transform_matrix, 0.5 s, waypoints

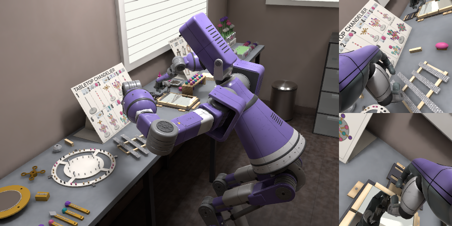R 594 -292 51, 0 0 -100, 100 -2 0, 11, tips 17 29 107, 18 65 108, 6 44 74, -10 40 66. L 467 231 151, 4 -2 -100, -70 71 -4, 11, tips 18 -29 107, 18 -66 108, 6 -44 74, -10 -41 66. Base. Camera -281 1309 827, 41 -79 -45, -89 -45 -3
right matrix: 0.021 1.000 0.003 0.594 1.000 -0.021 0.002 -0.292 0.002 0.003 -1.000 0.051; gripper: 0.011; thumb: 0.017 0.029 0.107; index: 0.018 0.065 0.108; middle: 0.006 0.044 0.074; ring: -0.010 0.040 0.066
left matrix: -0.710 -0.703 0.042 0.467 -0.704 0.710 -0.019 0.231 -0.016 -0.043 -0.999 0.151; gripper: 0.011; thumb: 0.018 -0.029 0.107; index: 0.018 -0.066 0.108; middle: 0.006 -0.044 0.074; ring: -0.010 -0.041 0.066
base: 0.000 0.000 0.000

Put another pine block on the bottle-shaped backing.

right matrix: -0.230 0.973 0.003 0.591 0.973 0.230 -0.002 -0.256 -0.003 0.003 -1.000 0.076; index: 0.017 0.065 0.108; ring: -0.010 0.040 0.065
left matrix: -0.710 -0.703 0.042 0.467 -0.704 0.710 -0.019 0.232 -0.016 -0.043 -0.999 0.151; index: 0.018 -0.065 0.108; middle: 0.006 -0.044 0.073
